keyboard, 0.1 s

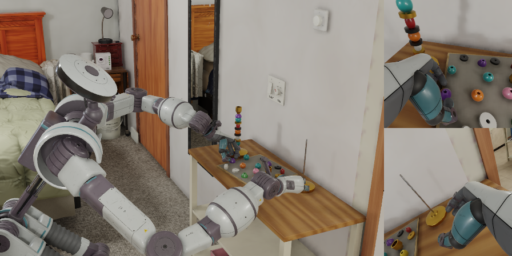R 392 887 1772, 5 50 86, 100 1 -6, 59, tips 22 19 153, 30 98 155, 6 98 154. L 200 948 2146, 33 86 -38, -61 -11 -79, 21, tips 24 -29 133, 25 -87 135, 8 -54 93. Base. Camera 1787, 0 34 94, 100 0 0

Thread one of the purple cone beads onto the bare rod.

L> f2
